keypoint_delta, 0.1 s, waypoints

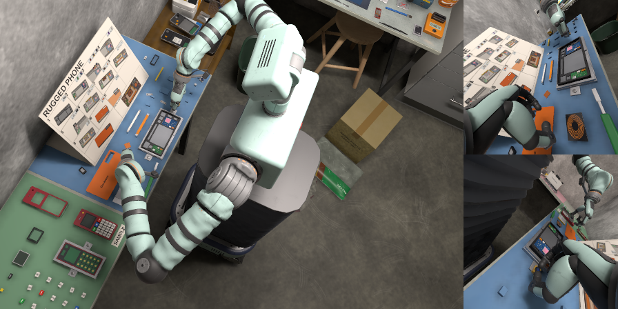R 47 1470 777, 0 100 0, -38 0 -92, 3, tips 15 28 90, 15 49 91, 6 36 57. L -106 1434 510, 0 100 0, 30 0 -95, 14, tips 14 -21 91, 14 -58 92, 5 -36 62. Base. Camera 2297, 16 92 37, 98 -17 0

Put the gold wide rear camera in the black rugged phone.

R455500458500500497503500506t500502499i500498499m500500500 L499501499500499505503499496t500500500i500500500m500500499 B500500500
